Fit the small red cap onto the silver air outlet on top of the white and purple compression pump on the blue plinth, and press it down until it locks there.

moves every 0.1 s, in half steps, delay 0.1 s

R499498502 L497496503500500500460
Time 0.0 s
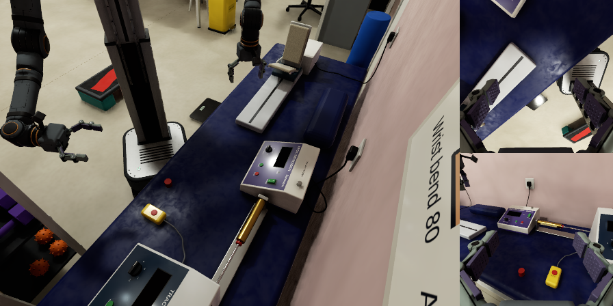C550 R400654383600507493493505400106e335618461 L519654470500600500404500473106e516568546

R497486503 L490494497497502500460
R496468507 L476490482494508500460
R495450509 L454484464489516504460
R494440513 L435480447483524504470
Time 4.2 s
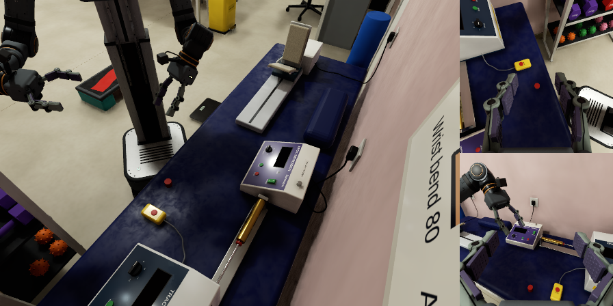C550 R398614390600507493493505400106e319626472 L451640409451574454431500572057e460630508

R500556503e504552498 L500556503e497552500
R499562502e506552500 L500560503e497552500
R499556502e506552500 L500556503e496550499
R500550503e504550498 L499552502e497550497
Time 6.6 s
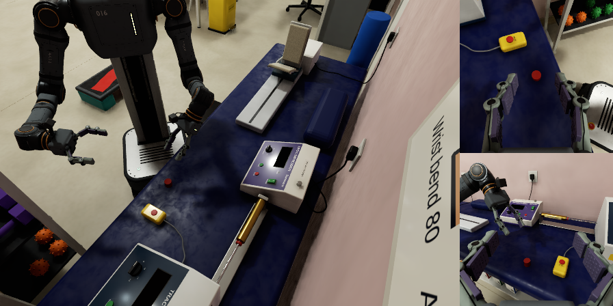C550 R398670390600507493493505400106e319680472 L451696409451574454431500572057e460684509

R500546503e503550497 L500546500e498550496
R499548502e503550497 L499548502e498550496
R499548502e503550497 L499550502e497550497
R499550502e504550498 L500550503e498550499
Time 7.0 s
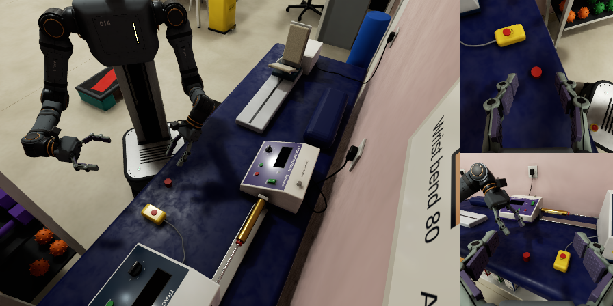C550 R398679390600507493493505400106e319689472 L451705409451574454431500572057e460693509

R502548501e504550498 L500548503e500550497
R502546501e503550497 L500544503e500550497
R500540503e501550496 L500540503e500550494
R500530503e498544496 L500532500e501544493
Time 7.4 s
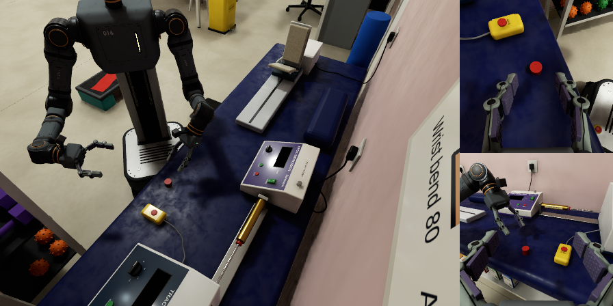C550 R398688390600507493493505400106e319698472 L451713409451574454431500572057e460702509

R499522502e500532497 L500522500e501532493
R499512502 L500512500e500516494
L500504503
R500500503
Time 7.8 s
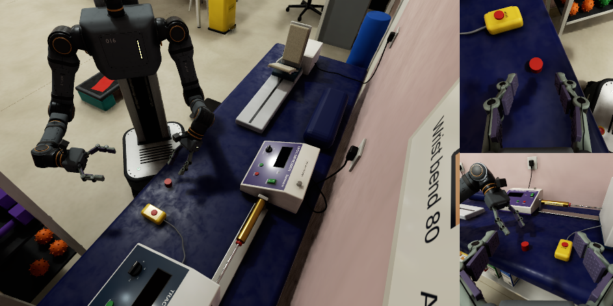C550 R398691390600507493493505400106e319702471 L451717409451574454431500572057e460706508

hold
hold
hold
L491516492501500498490
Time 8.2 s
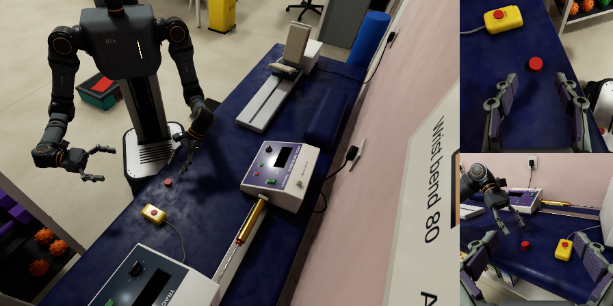C550 R398692390600507493493505400106e319702471 L451718409451574454431500572057e460706508

L480532480
L465552467
L460560461
L463556466
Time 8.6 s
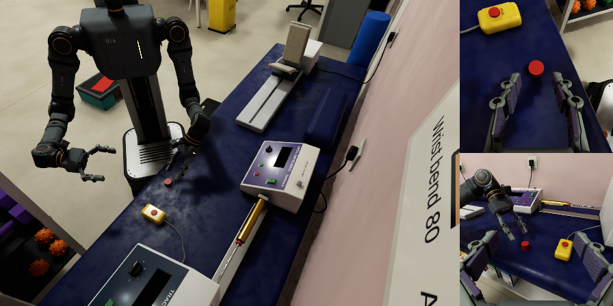C550 R398692390599507493493505400106e319702471 L446725404451575454431499572047e453707505

L471542475
L485522487
hold
L500500500
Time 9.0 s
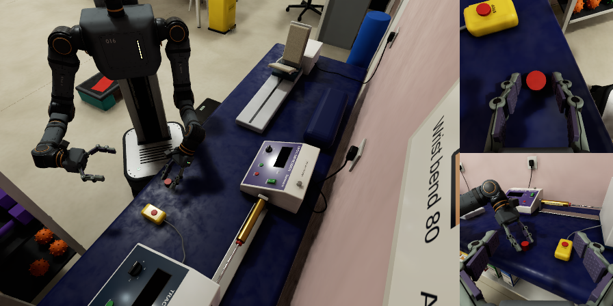C550 R398692390600507493493505400106e319702471 L443731400452575454431500572047e449706503

L500500503498498499460
L500500503498500499460
L500500503500500500460
hold
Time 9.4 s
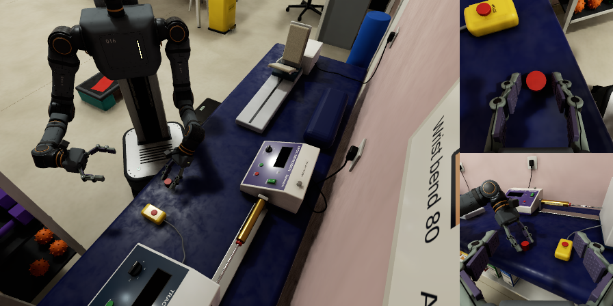C550 R398692390600507493493505400106e319702471 L443731400452575454431500572039e448706503

L500498500500500500460
hold
hold
hold
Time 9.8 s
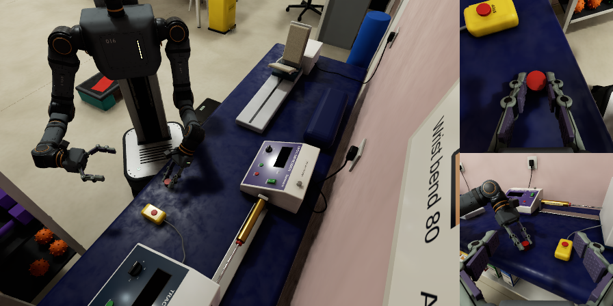C550 R398692390600507493493505400106e319702471 L443731400452575454431500572027e448706503

hold
hold
L503478503
L509454502500498500500
L531426497500490500500
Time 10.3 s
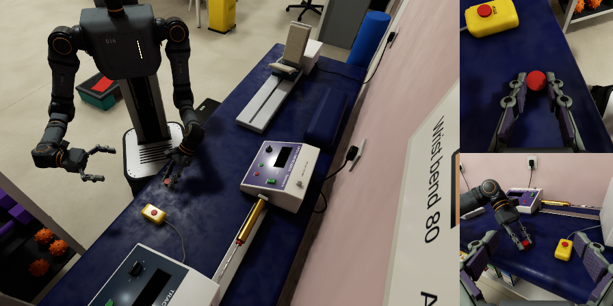C550 R398692390600507493493505400106e319702471 L443728400452575454431500572027e449706503

L559416492500482500500
L591420485500472500500
L614436484499466502500
L625446483499460502500
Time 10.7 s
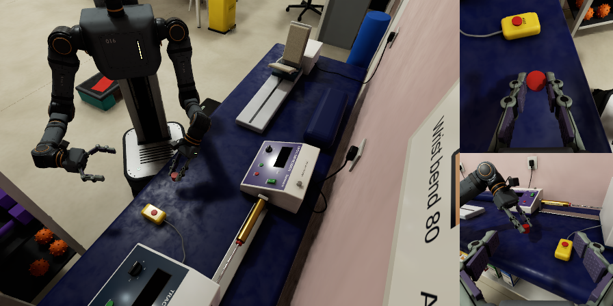C550 R398692390600507493493505400106e319702471 L457715398460575447421500561027e460704501

L628450482499456502500
L625452483500454500500
L621452484498452499500
L618454485498452499500
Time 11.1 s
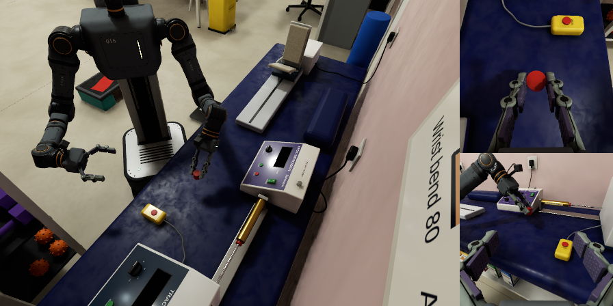C550 R398692390600507493493505400106e319702471 L479706395475575438407499537027e475699501

L615454485498452499500
L615456485500454497500
L612458485500454497500
L612458485498452499500
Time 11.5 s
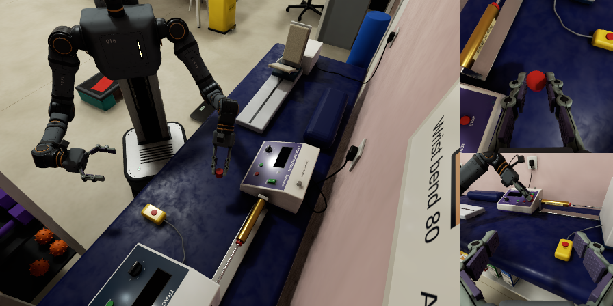C550 R398692390600507493493505400106e319702471 L500699392493575434400500510027e484693500

L612460485500452500500
L617462486500452500500
L617464486500454497500
L621468487500452497500
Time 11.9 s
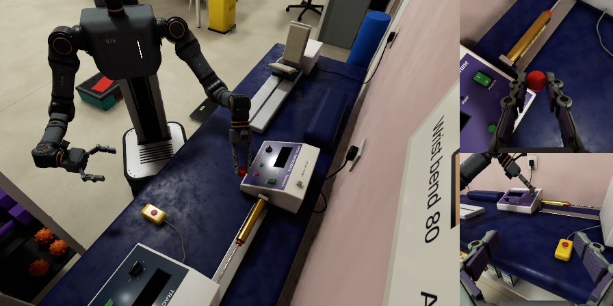C550 R398692390599507493493505400106e319702471 L521692389512575435402499481027e490686495

L624472484500452497500
L629476484498454499500
L632480483500454497500
L631486485500456497500
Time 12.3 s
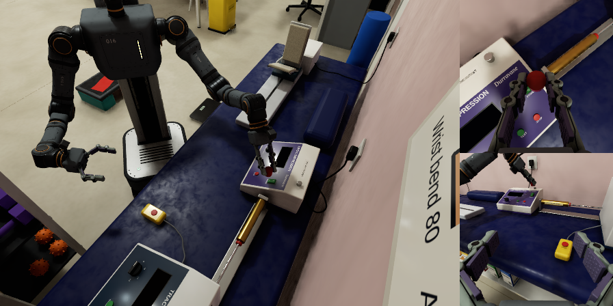C550 R398692390599507493493505400106e319702472 L544688386530575440411499454027e492677487

L625492485500460497500
L601498489500470497500
L575500492500478497500
L539500497
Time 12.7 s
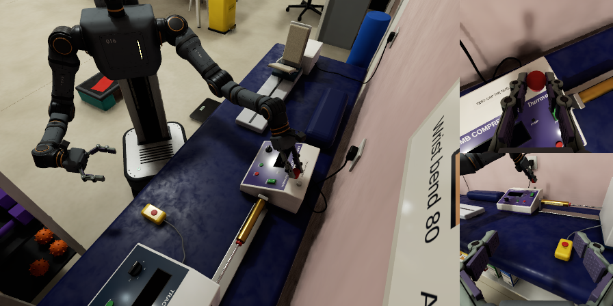C550 R398692390599507493493505400106e319702472 L564687384541575448422499437027e494664478

hold
hold
hold
hold
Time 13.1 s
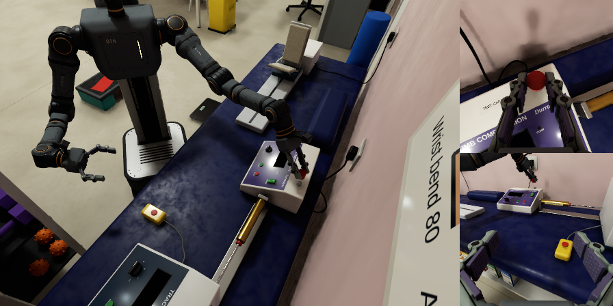C550 R398692391599507493493505400106e319702472 L566687384543574449424500435027e494662477

hold
hold
L499498502
L499500502
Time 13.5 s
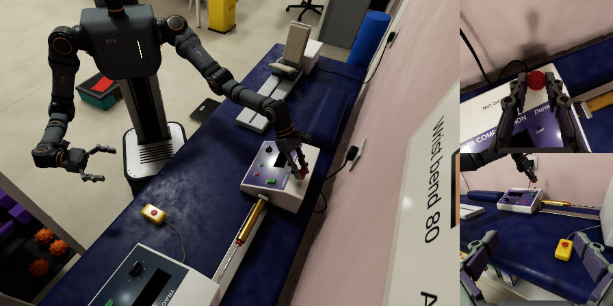C550 R398692391600507493493505400106e319702472 L566688384543574449424500436027e494662477

L501512498
L501526496
L502534494
L501532498
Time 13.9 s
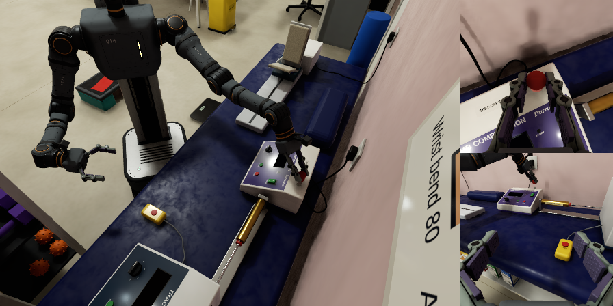C550 R398692390599507493493505400106e319702472 L567692383543574449423500436027e493661476

L499520502
L497508503
L497500503
hold
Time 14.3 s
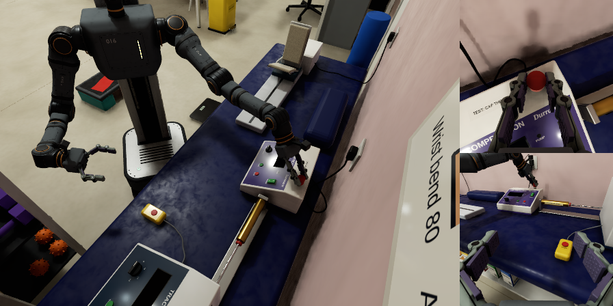C550 R398692391600507493493505400106e319702472 L567695382543574449423500436027e493662476

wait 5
L496494502
hold
hold
L497498503
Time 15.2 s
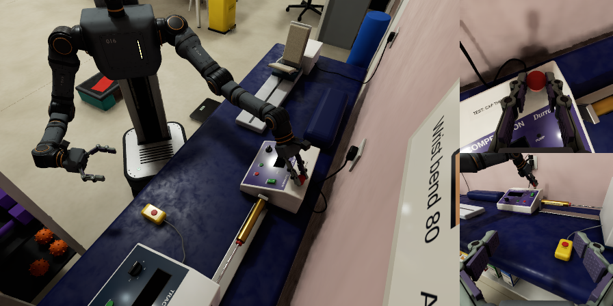C550 R398692390600507493493505400106e319702472 L567694382543574449423500436027e493662476

hold
hold
hold
L497500503
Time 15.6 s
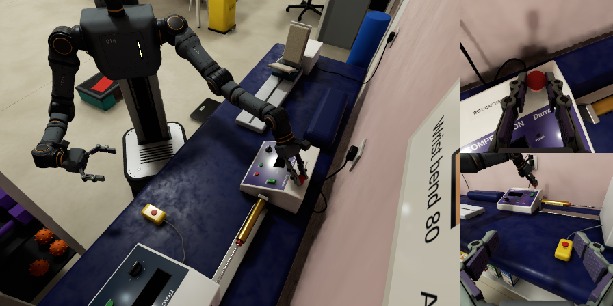C550 R398692390600507493493505400106e319702472 L567694382543574449423500436027e493662476

L497502503
L497506503
L499508502
L499512502
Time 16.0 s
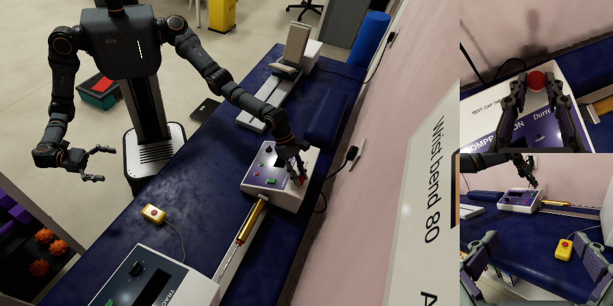C550 R398692391600507493493505400106e319702472 L567695382543574449423500436027e493662476

L497512503
L499518502
L499522502
L497520503
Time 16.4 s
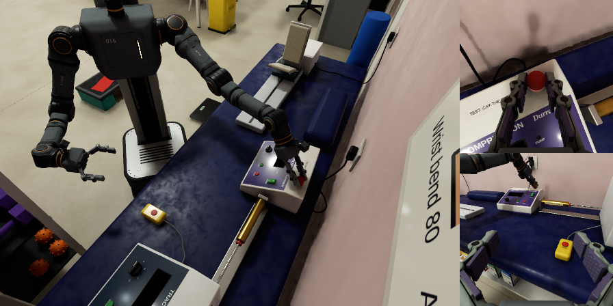C550 R398692390599507493493505400106e319702471 L567698382543574449424500436027e493662476

L496508505
L496514505
L497518503
L497522503
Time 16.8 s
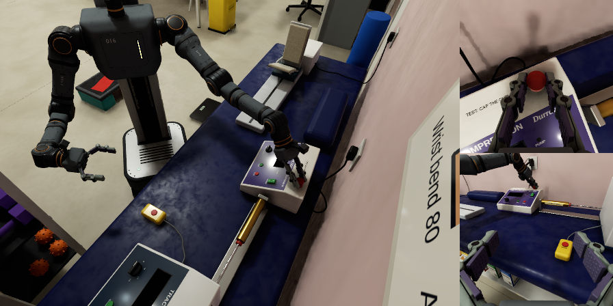C550 R398691391600507493493505400106e319702471 L567699382544573448424500436027e493663477

L497526503
L497530503
L500502500502500501500
L499502502
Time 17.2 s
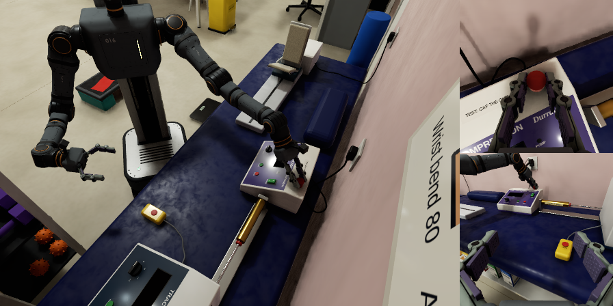C550 R397691391600507493493505400106e319702471 L567699382544573448423500436027e493663476

hold
hold
hold
hold
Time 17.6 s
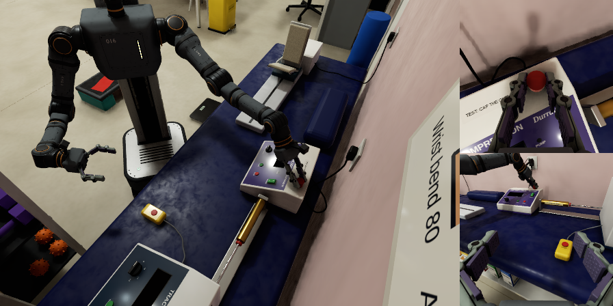C550 R398692391600507493493505400106e319702471 L567699382544574448423500436027e493663477

L496498505502498501500
L496496505
hold
hold
hold
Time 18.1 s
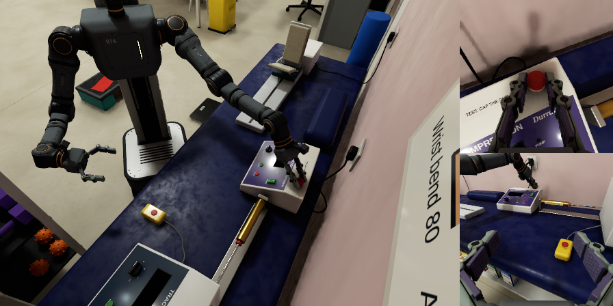C550 R398692390599507493493505400106e319702471 L567699382544574449424500435027e493663477

L495494503
hold
hold
hold
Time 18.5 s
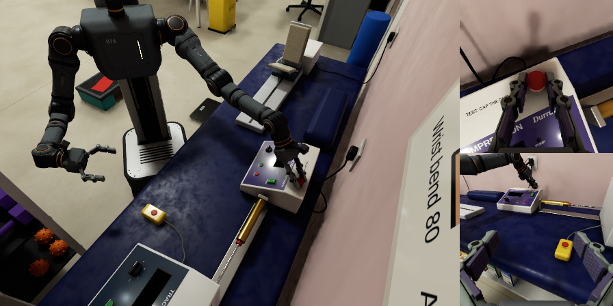C550 R398692390599507493493505400106e319702472 L567699382544574449424500435027e493663477

hold
hold
hold
L496492505
hold
